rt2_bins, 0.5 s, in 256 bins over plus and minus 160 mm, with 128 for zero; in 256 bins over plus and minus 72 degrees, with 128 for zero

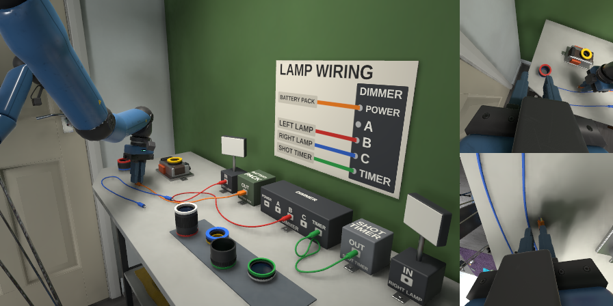R 493 46 29, -23 -1 -97, 97 -7 -23, 14. L 483 317 276, 70 -14 -70, -20 -98 0, 30. Base. Camera -183 -865 448, 77 57 -29, 59 -81 -2

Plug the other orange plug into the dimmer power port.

0 125 128 125 126 92 128 218 128 128 128 128 128 128 173 128 128 128
